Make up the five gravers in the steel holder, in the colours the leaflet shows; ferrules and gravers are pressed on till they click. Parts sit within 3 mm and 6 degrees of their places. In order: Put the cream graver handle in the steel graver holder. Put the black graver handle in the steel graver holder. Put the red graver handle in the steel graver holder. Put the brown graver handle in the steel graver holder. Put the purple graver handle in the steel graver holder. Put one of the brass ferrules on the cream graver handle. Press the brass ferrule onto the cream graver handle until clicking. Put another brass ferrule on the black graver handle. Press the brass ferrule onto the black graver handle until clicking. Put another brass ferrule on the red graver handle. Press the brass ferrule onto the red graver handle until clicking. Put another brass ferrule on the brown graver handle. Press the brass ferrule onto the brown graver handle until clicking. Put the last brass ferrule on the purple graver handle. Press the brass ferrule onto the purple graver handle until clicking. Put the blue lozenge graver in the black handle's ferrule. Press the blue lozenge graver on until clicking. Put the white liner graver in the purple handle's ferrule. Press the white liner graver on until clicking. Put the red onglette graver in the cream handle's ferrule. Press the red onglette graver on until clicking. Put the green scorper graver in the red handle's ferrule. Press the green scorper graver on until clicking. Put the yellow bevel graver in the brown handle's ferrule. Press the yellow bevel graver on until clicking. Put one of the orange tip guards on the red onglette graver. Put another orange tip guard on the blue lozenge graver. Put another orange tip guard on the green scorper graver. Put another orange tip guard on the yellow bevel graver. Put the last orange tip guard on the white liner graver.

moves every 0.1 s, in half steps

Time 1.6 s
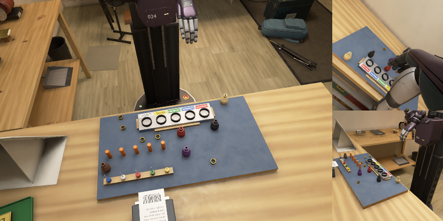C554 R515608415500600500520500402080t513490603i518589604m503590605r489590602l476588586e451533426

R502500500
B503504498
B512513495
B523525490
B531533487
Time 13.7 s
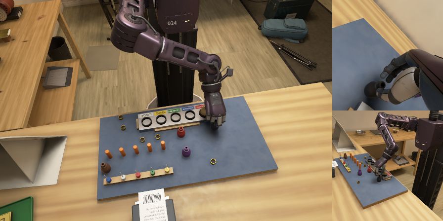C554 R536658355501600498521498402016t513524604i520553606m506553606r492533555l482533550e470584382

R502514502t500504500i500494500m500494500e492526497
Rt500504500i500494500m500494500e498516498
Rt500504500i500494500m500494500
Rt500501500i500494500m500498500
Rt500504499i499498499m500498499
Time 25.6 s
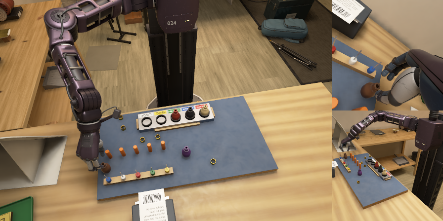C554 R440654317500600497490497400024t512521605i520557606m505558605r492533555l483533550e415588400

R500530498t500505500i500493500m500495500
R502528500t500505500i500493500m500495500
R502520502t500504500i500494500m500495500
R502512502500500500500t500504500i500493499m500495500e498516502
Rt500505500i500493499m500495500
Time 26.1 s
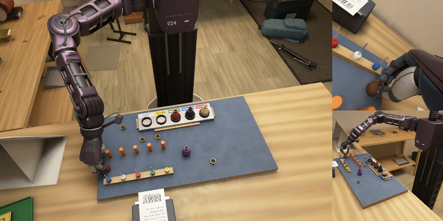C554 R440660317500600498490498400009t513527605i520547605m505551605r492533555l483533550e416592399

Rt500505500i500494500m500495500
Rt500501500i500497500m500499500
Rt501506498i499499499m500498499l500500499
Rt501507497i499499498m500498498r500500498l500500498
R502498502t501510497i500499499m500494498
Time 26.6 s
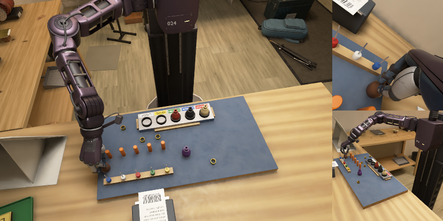C554 R440660317500600497490497401004t513530604i519543606m505550605r492533554l482533549e416592399

R502486502t500508498r500500497l500500498
R504472503m499493498l500500498
R510454510m499494498r500500498l500500498
R521442520r500501498
R540442540
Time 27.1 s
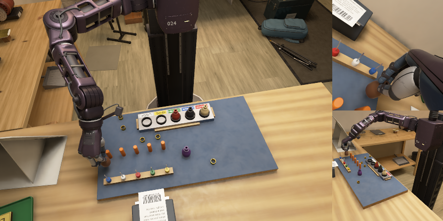C554 R442650319500600497490497401003t513531604i520542605m505550606r492534551l482533546e414589401

R558452559l500501499
R571464570
R576474573t499506498r499501499l500501499e494480509
R576482575e502480502
R578486575
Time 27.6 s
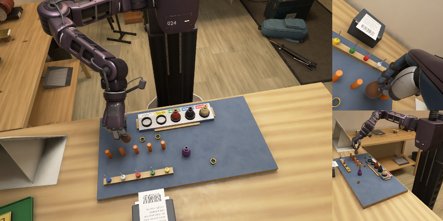C554 R461642337500600497490497401003t513530604i520542605m505550606r491535550l482534545e412583404

R578492577
R578498575e521482484
R578504575m500493497e533480475
R578508575e540484471
R568514565e546482470
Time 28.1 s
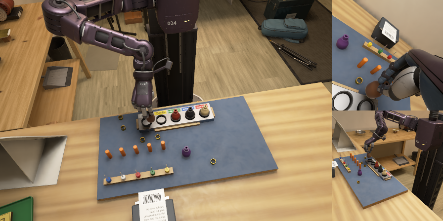C554 R480643356500600497490497401003t513530604i520542605m505550606r491535549l482534545e419579399

R554520552e548476472
R534522535e538488478
R521522520e521500485
R508514510
hold
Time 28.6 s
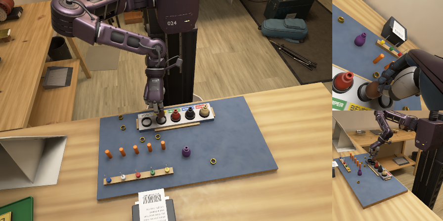C554 R487648363500600497490497401003t513530604i520542605m505550606r491535549l482534545e427577394

R502500502
hold
hold
Rt498507498i500500501
hold
R500500500
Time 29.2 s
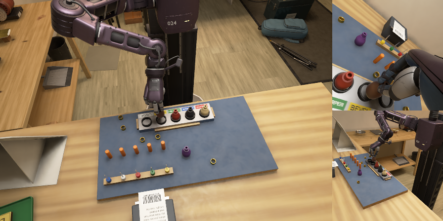C554 R487648363500600497490497401003t512530605i520543606m505550606r491535549l482534545e427577394

Rt499506499i499497499
R502500500t499505499i499498499m500494498
Rr500500501
Ri500500499
R502504500496500499500i500501500m499494497l500500501
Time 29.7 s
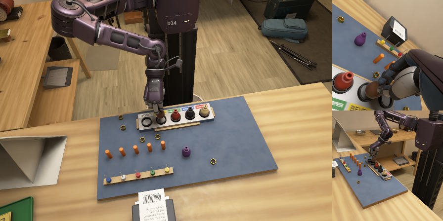C554 R487648362500600497490497401003t512529605i519541605m506549606r491535550l482534545e427577394

R504514501489500496500
R504522501489500494500
R504526503t500506498i500499499
R502524502498500500500
R502518502
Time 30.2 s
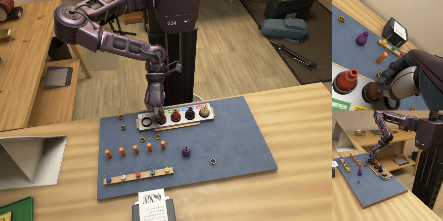C554 R487654362502600491490492401003t512529605i520542604m505549606r491535551l481534546e427582393

R502512502
hold
hold
R502498500t499505499m500496499
Rt500502499m500499499
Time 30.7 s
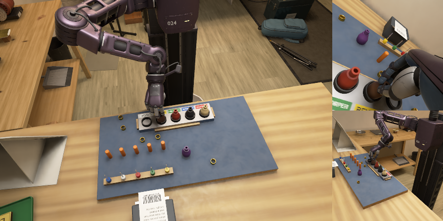C554 R487655362502600491490492401004t512529605i520542604m505549606r491535551l481534546e427583392

R502496500t500499500i500501500m500501500
R502494502t500497500i500504500m500503500
R502484502t500495500i500506500m500505500
R504474499t500488499i501516501m500512499r500500502l500500501e501478504
R516468480502498500500t500492499m500509499
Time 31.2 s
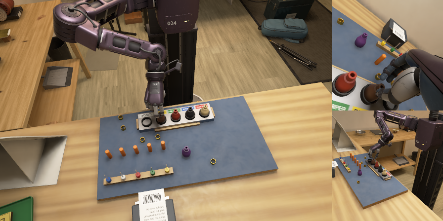C554 R487651362502600491490492401022t512521605i520553605m505558605r491535552l481534547e427581393

R532470457t500495500i500511501m500505500l500500501
R546478435504498503500r500500502l500500501
R557488419504496503500l500500501e560490474
R560498415r500500502e568498472
R560504415502496500500l501500501
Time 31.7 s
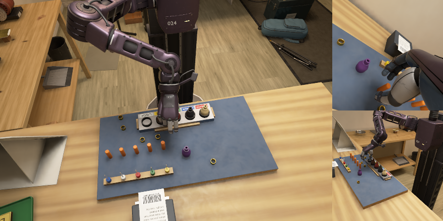C554 R500647342501600495493495400029t512518605i520560605m505561606r491535554l481534548e440578388

R552512424502496500500
R544518439502496502500r500499501
R529520461502496502500l500499501
R518520479
R508512491500498500500
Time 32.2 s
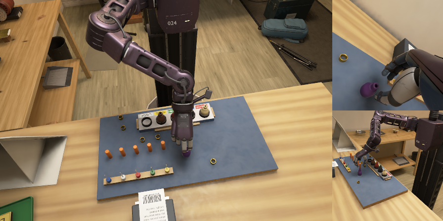C554 R509652330500600498496498400029t512518605i520560605m505561606r491534555l482533549e452583383

hold
Rl501500501
hold
R502502502t500506500i500495500m501494500
R500512500
R499522496t500506500i500495500m500494500
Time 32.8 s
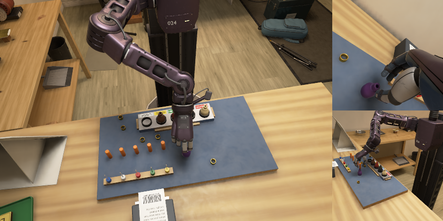C554 R508653330500600498496498400021t512522605i520556605m506556606r491534555l482533550e453584383

R498528498t500505500i500495500m500494500e507514497
R502528500t500505500i500495500m500494500e509512497
R504518503t500505500i500494500m500494500
R502512502t500506500i500494500m500494500
R502506502t500504500i500494500m500494500
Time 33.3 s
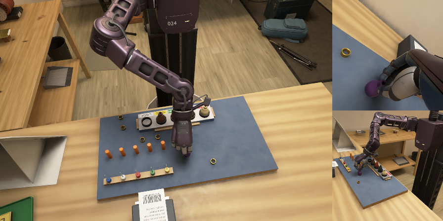C554 R508659329500600498496498400008t512528605i520549606m505548606r491534555l482533550e454587382

Rt501504498i500498499m500498498
Rt501508497i499497498m500498498r500500498l500500498
hold
Rr500500497l500500498
R502498502t501506498l500500498
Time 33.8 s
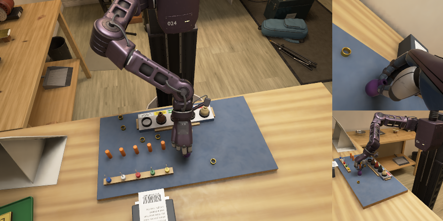C554 R508660329500600498496498400006t513529604i520549605m506547605r492534553l482533548e454588382

R499488506
R494478509500502500500r500500498l500500498
R480470523
R463466536500504500500
R444464549
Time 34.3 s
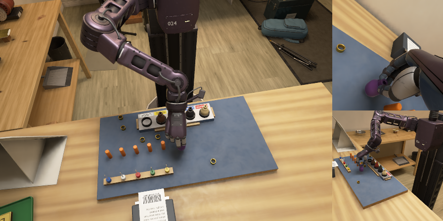C554 R502654334500600497494497400006t513529604i520549605m506547605r492533551l482533546e448584384

R434466559500502500500r500501499l500501499e426466529
R429470565500504500500
R429474566
R429480568502504502500
R429484566
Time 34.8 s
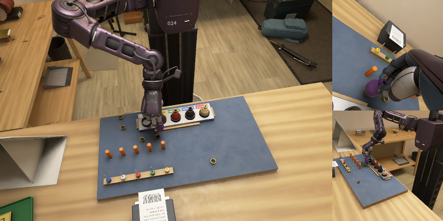C554 R484647351500600497492497400006t513529604i520549605m506547605r492534550l482534545e427578394

R436490560502502500500e435498547
R448498550502504500500e446500541
R465506536e464506528
R480510521
R492508509
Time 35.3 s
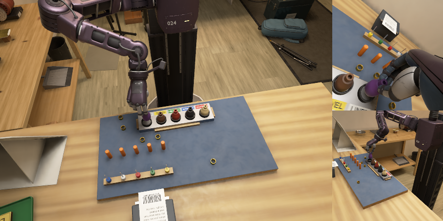C554 R473647361500600497490497401006t513529604i520549605m506547605r492534550l482534545e415579403

hold
R502500502500502500500
hold
hold
R500510500498500502500
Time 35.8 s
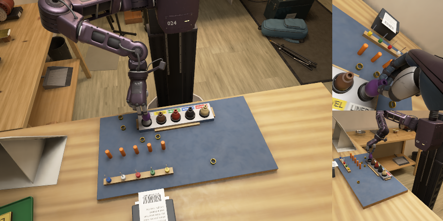C554 R473648361500600497489497401006t513529604i520549605m506547605r492534550l482534545e414579403

R498522498496500501500
R498526500496500501500
R500524502
R502520502
R502516500
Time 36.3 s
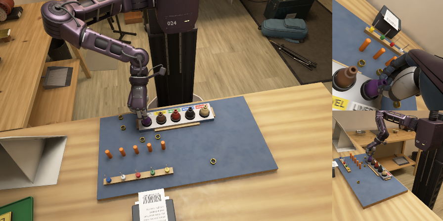C554 R472654360499600495489495401006t513529604i520549605m506547605r492534550l482534545e415583401

hold
hold
R502500502
hold
hold
hold
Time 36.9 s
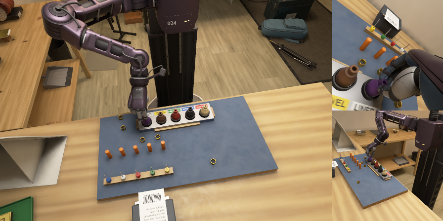C554 R472655360499600495489495401006t513529604i520549605m506547605r492534550l482534545e415584401

R502498500t500503499i499498499m500499499
Rt500499500i500499500m500499500
R502496500t500498500i500502500m500502500
R502494502t500496500i500504500m500504500
R502490502t500492500i500509500m500511500r500500501l500500501
